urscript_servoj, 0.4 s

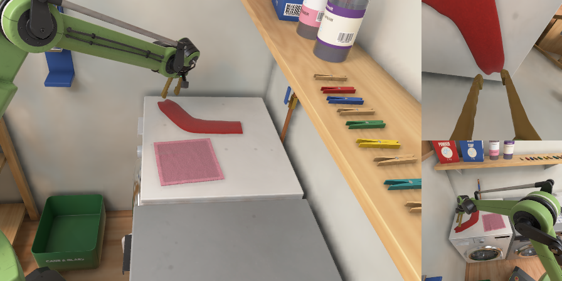R joints 5 42 117 24 83 -78, 922 31 928, 14 40 -91, -95 31 -1, 44. Torso joints 185. Camera 29 -779 1690, 64 42 -64, 61 -79 10
servoj([0.0845, 0.7274, 2.0477, 0.4269, 1.4540, -1.3698])
rq_move(139)
set_torso([0.185])

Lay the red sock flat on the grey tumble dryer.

servoj([0.0761, 0.7368, 2.0546, 0.4261, 1.4555, -1.3693])
